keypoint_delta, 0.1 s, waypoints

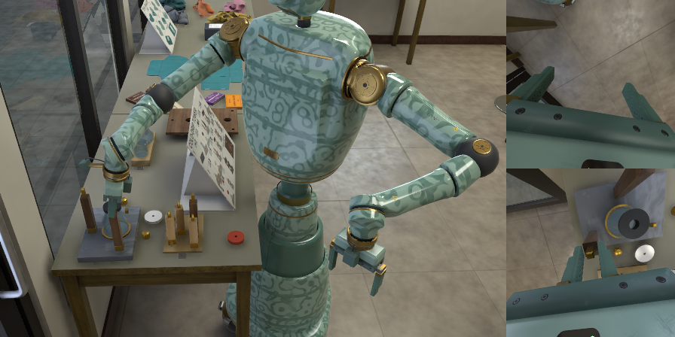R -375 875 1018, -21 98 -2, -13 -1 99, 23. L 269 878 787, 0 100 0, 75 0 -66, 110. Base. Camera 1051, 2 58 82, 100 -3 0

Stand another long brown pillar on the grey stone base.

R500499501500500498500501498 L500500500 B500500500
